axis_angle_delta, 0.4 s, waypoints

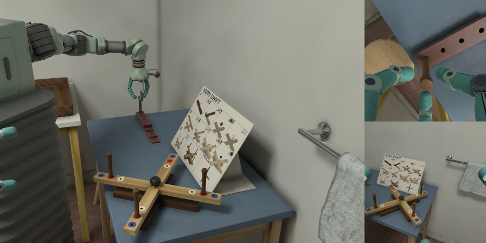R 390 -198 1168, 43 90 -7, 82 -43 -39, 142, tips 0 -82 147, 71 41 147, -71 41 147. L 56 766 889, 1 1 -100, 73 -68 0, 33, tips 0 24 147, 21 -12 146, -21 -12 146. Base. Camera 929 -554 1477, -40 82 -42, 89 45 2

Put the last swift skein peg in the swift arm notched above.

right position: 0.0 0.0 0.0; rotation: 0.79 -0.60 -0.11 0.1
left position: 0.0 0.0 -2.4; rotation: -0.57 -0.25 -0.78 0.6; gripper: 3.3; thumb: 0.0 0.0 0.0; index: 0.0 0.0 0.0; middle: 0.0 0.0 0.0
base: 0.0 0.1 0.0
